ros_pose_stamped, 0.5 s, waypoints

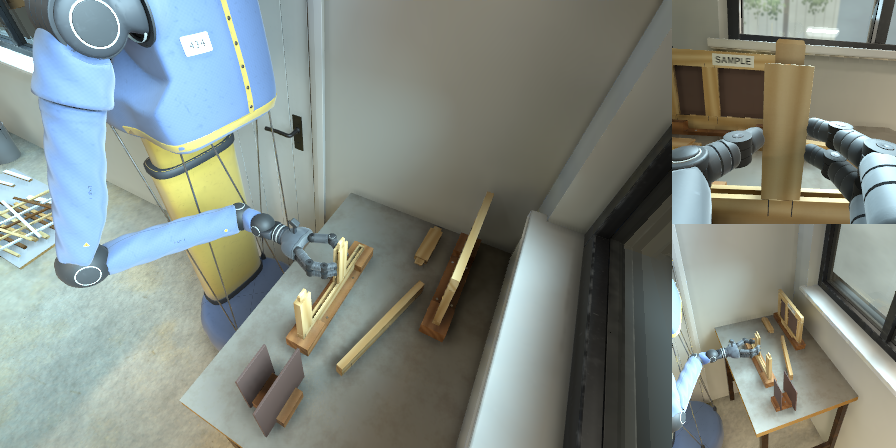R 548 -32 132, 99 14 0, 14 -99 0, 39, tips 0 -31 176, 15 31 178, -15 31 178. Base. Camera 922 -527 929, -42 55 -72, 79 62 2
pose: {position: {x: 0.5475, y: -0.0317, z: 0.1319}, orientation: {x: -0.706, y: -0.048, z: -0.705, w: 0.048}}
gripper: {position: 0.0391}
thumb: {thumb_x: 0.0000, thumb_y: -0.0309, thumb_z: 0.1761}
index: {index_x: 0.0152, index_y: 0.0308, index_z: 0.1776}
middle: {middle_x: -0.0152, middle_y: 0.0307, middle_z: 0.1780}
base: {forward: 0.0000, left: 0.0000, turn_left: 0.000}

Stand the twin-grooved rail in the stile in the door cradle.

pose: {position: {x: 0.5475, y: -0.0317, z: 0.1317}, orientation: {x: -0.706, y: -0.047, z: -0.705, w: 0.049}}
gripper: {position: 0.0471}
thumb: {thumb_x: 0.0000, thumb_y: -0.0356, thumb_z: 0.1766}
index: {index_x: 0.0152, index_y: 0.0354, index_z: 0.1778}
middle: {middle_x: -0.0152, middle_y: 0.0354, middle_z: 0.1782}
base: {forward: 0.0001, left: 0.0000, turn_left: 0.000}
